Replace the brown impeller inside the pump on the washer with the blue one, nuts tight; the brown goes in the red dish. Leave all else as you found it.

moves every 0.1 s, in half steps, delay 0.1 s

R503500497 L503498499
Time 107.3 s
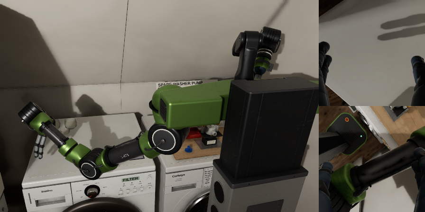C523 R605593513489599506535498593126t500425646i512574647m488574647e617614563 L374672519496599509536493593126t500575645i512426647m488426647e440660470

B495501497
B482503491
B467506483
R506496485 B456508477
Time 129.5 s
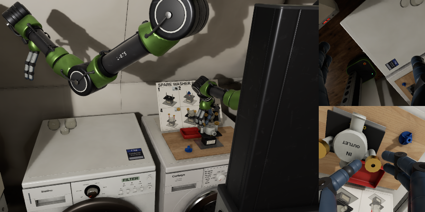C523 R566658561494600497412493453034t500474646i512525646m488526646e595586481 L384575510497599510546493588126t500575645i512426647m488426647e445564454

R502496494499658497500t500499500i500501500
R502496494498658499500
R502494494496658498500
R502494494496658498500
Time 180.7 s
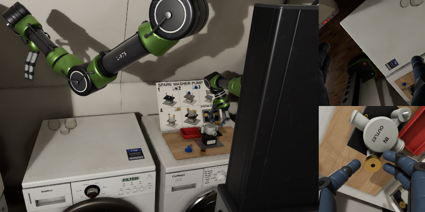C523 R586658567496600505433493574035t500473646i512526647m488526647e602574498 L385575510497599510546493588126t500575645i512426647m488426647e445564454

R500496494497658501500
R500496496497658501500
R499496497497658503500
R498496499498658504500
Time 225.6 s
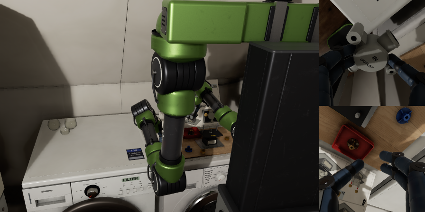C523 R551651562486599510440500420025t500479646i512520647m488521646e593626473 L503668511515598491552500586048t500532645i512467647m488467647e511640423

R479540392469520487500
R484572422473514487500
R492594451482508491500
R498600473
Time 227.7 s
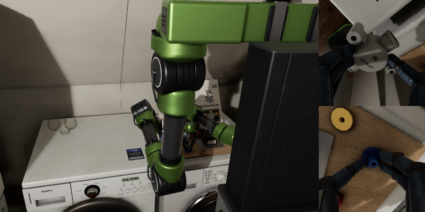C523 R547683543494600494431491428025t500479646i512520647m488521646e593628467 L503668512515598491552500586048t500532645i512467647m488467647e511640423

Rt500505500i500496500m500496500
Rt500506500i500495500m500495500
Rt500506500i500495500
Rt500506500i500495500m500495500
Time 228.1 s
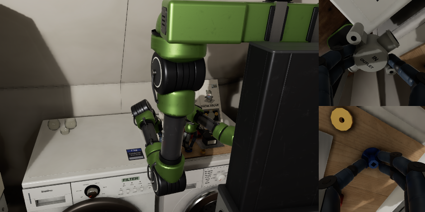C523 R547683543494600494431491428015t500484646i512516647m488517647e593628467 L503668512515598491552500586048t500532645i512467647m488467647e511640423

Rt500506500i500495500m500495500
Rt500506500i500495500m500495500
Rt500506500i500495500m500495500
Rt500502499i500498499m500499499
Rt500505497i500496498m500496498
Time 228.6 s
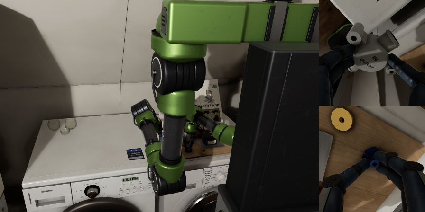C523 R547683543494600494431492428006t500489647i512512647m488513647e593628467 L503668512515598491552500586048t500532645i512467647m488467647e511640423

Rt500507496i500495497m500495497
Rm500495498
Rt500507497i500495498m500495498
hold
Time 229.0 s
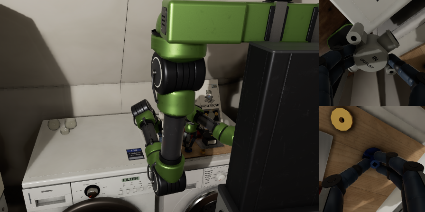C523 R547683543494600494431491428005t500490645i512512646m488513646e593628467 L503668512515598491552500586048t500532645i512467647m488467647e511640423

Ri500494498
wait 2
R501494498 L503496499
R501486498e498486504 L503486499e499488502
R501472498e498470504 L501470498e499472502
R503456499e499454502 L501454498e499456502
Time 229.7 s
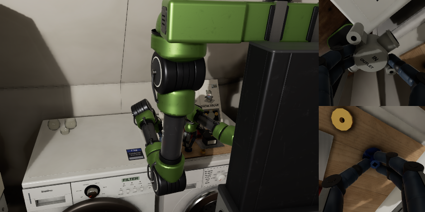C523 R547681543494600494431491428005t500490645i512512646m488513646e593627467 L503667512515598491552500586048t500532645i512467647m488467647e511639423

R503440499e499446502 L501440498e499446502
R503430499e498442504 L503430497e498442504
R503432499e498440504 L503432499e498442504
R501434498e498440504 L503434499e498442504
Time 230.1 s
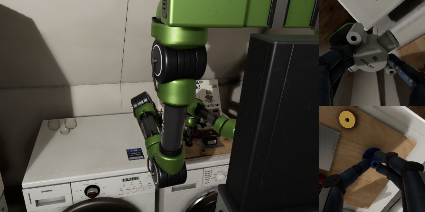C523 R547671543494600494431491428005t500490645i512512646m488513646e593618468 L503657512515598491552500586048t500532645i512467647m488467647e511630424

R501438498e499440502 L501438498e499442502
R501440498e499440502 L501440498e499442502
R503442499e499440502 L501442498e499442502
R503442497e499442502 L502440496e499442502
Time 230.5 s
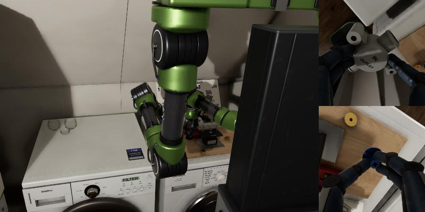C523 R547662543494600494431491428005t500490645i512512646m488513646e593609468 L503647512515598491552500586048t500532645i512467647m488467647e511621424

R503444497e499442502 L503442497e500442500
R502442496e499442502 L503442497e500442500
R501442498e499440502 L503442499e499442502
R501444498e498440504 L501444498e499442502
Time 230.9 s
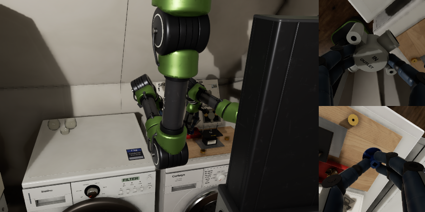C523 R547653543494600494431491428005t500490645i512512646m488513646e593600467 L503638512515598491552500586048t500532645i512467647m488467647e511611424

R503452499e499440502 L501452498e501442498
R503466499e499454502 L501466498e501456498
hold
hold
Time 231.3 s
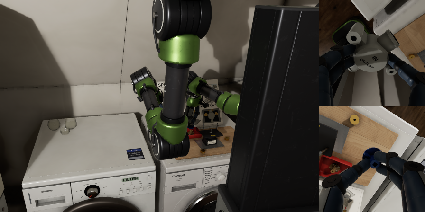C523 R547647543494600494431492428005t500490645i512512646m488513646e593592467 L503632512515598491552500586048t500532645i512467647m488467647e511604423

hold
hold
R521498511500496500500
R542500524500490500500
R572502540500484500500
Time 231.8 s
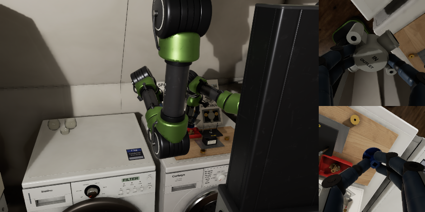C523 R548647544494600494431492428005t500490645i512512646m488513646e594592468 L503632512515598491552500586048t500532645i512467647m488467647e511604423

R593502553500478500500
R606502563500474500500
R613506566502474501500
R610518565502474501500
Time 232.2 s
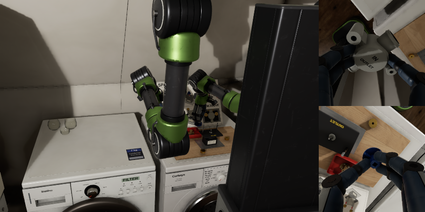C523 R562647553495600493441491420005t500490645i512512646m488513646e601593470 L503632512515598491552500586048t500532645i512467647m488467647e511604423

R598532557502478501500
R570544540502484501500
R542550524
R520538508
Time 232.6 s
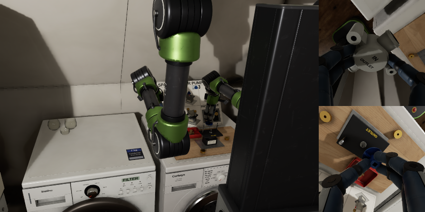C523 R576653562495600492450491414005t500490645i512512646m488513646e605594472 L503632512515598491552500586048t500532645i512467647m488467647e511604423

hold
R503508499
hold
hold
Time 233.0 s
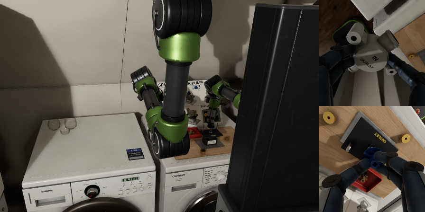C523 R578657563495600493451491413005t500490645i512512646m488513646e606594472 L503632512515598491552500586048t500532645i512467647m488467647e511604423

hold
R504506500498500499500
R506512500
R506518500
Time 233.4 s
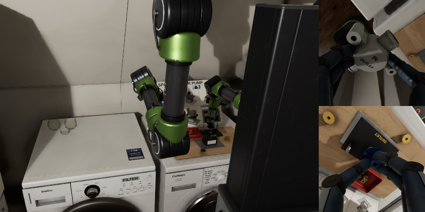C523 R578658563496600492451491413005t500490645i512512646m488513646e605593472 L503632512515598491552500586048t500532645i512467647m488467647e511604423

R504522500
R503524499500502500500
R501526498
R501526498
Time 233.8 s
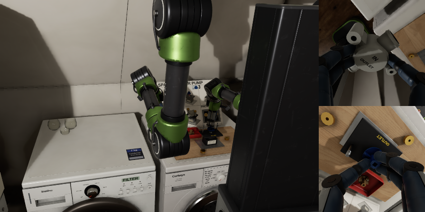C523 R578662563496600492450491414005t500490645i512512646m488513646e605593473 L503632512515598491552500586048t500532645i512467647m488467647e511604423

R501526498
R501518498
hold
hold
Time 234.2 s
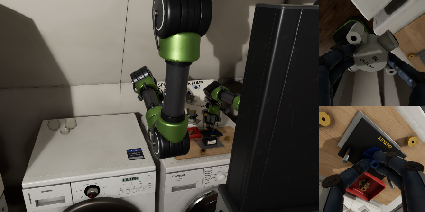C523 R578665563496600492450491414005t500490645i512512646m488513646e605593474 L503632512515598491552500586048t500532645i512467647m488467647e511604423

hold
Rt500504499i500496499 L523504514
R501498498t500501500i500499500m500498500 L546508530
R501492498t500499500i500501500m500501500 L575514548
R503480499t500498500i500502500m500502500 L598518562
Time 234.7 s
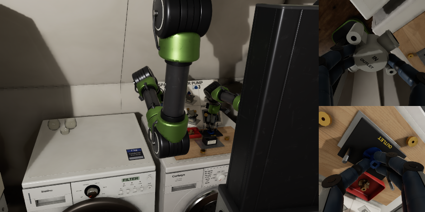C523 R578665563496600492450491414006t500489646i512512647m488513647e605593474 L507633514515598491552500586048t500532645i512467647m488467647e511603425

R503452499t500497500i500504500m500504500 L609522571
R507426499502502501500t500496500i500505500m500505500 L617522574
R535416499515512506500t500487500i500512500m500512500 L619522575
R566424501527526513500t500487500i500510500m500509500 L620522575
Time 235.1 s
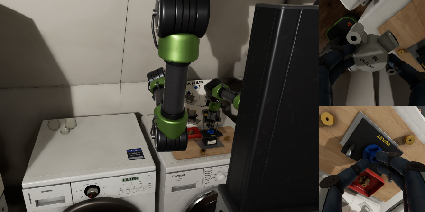C523 R579657563495600493450491414015t500485646i512517647m488518647e606594471 L524637526514598490552501585048t500532645i512467647m488467647e512602433

R602448503544540518500 L620522577
R628470505554550520500 L620522577
R640488506563554520500 L620522577
R644494507567556517500 L620522577
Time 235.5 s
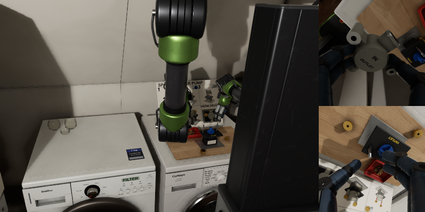C523 R594650565487598518433505426035t500473646i512525647m488525647e615600457 L542641538514598490552501585048t500532645i512467647m488467647e517600445

R640498508569556511500 L618522576
R631498506567554506500 L615522578
R608498505556546501500 L615522578
R581498503544534499500 L612522574504500502500
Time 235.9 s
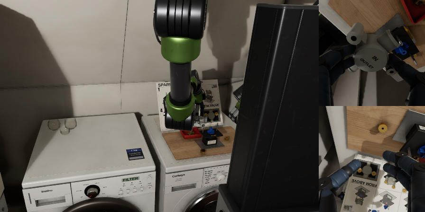C523 R616649567493584554413521455035t500473646i512525647m488525647e621603443 L561645551514598490552501585048t500532645i512467647m488467647e524593459

R549498501527522498500 L597518564
R524500499 L577514549
L546506530
L523502514
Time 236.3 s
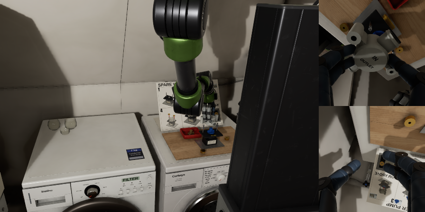C523 R625649568500575566409528469035t500473646i512525647m488525647e621603440 L576648561513599491552501585048t500532645i512467647m488467647e531586470

hold
hold
L499498497
hold
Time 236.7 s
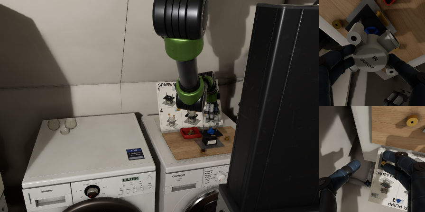C523 R625649568501575567409528470035t500473646i512525647m488525647e621603440 L578648562514599491552500585048t500532645i512467647m488467647e532585471

hold
hold
L496504498501498498500
L494508500
L492516499
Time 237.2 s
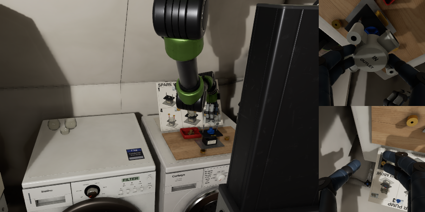C523 R625649568501575567409528470035t500473646i512525647m488525647e621603440 L578649562514599492552500586048t500532645i512467647m488467647e532585470

L494520498
L497522497
L497524497
L499524497
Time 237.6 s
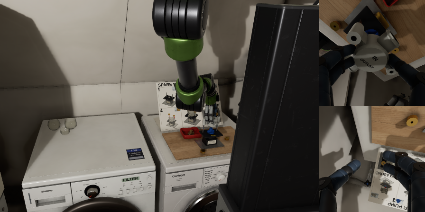C523 R625649568501575567409528470035t500473646i512525647m488525647e621603440 L577652562514599492551500586048t500532645i512467647m488467647e532585471

L499524497
L499516497
hold
hold
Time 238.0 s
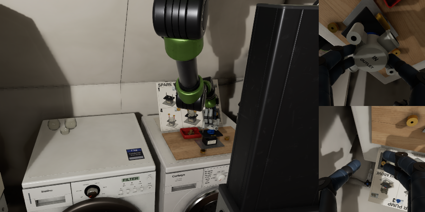C523 R625649568501575567409528470035t500473646i512525647m488525647e621603440 L577656562514599492551500586048t500532645i512467647m488467647e532585471

hold
L499518497
L499538497
L499546497
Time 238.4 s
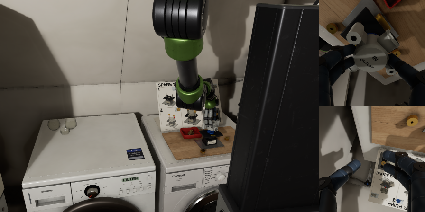C523 R625649568501575567409528470035t500473646i512525647m488525647e621603440 L577659562514599492551500586048t500532645i512467647m488467647e532584472

L498540499
L497526497
hold
hold
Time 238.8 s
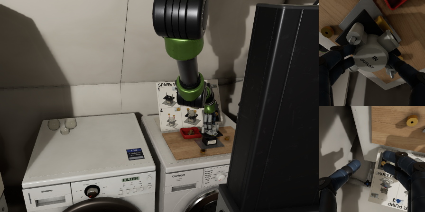C523 R625649568501575567409528470035t500473646i512525647m488525647e621603441 L577664563514599492551500586048t500532645i512467646m488466647e533583474

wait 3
L499500497t500496499i500502500m500503499
L499496497t500501500i500501500m500501500
L499492497t500502500i500499500m500499500
L499480497t500503500i500497500m500497500
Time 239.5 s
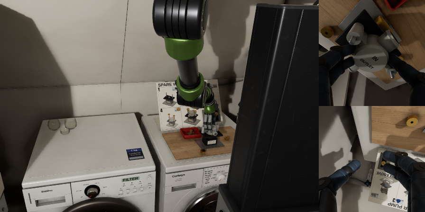C523 R625649568501575567409528470035t500473646i512525647m488525647e621603441 L577664562514599492551500586051t500534646i512466647m488466647e533583474

L497452497t500503500i500496500m500496500
L490428494504502502500t500508500i500492500m500492500
L460422481511512509500i500494500m500494500
L424434469520522519500
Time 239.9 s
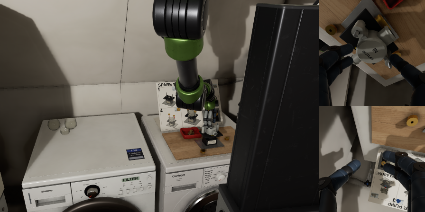C523 R625649568501575567409528470035t500473646i512525647m488525647e621603440 L576655562513599494553498585064t500541646i512460647m488459647e531586469

L393454456528530527500
R496498498498498499500 L375472451535534530500t500501500
R488502502487486499500 L366484447540538529500
R478508506475468498500 L364490446542538528500
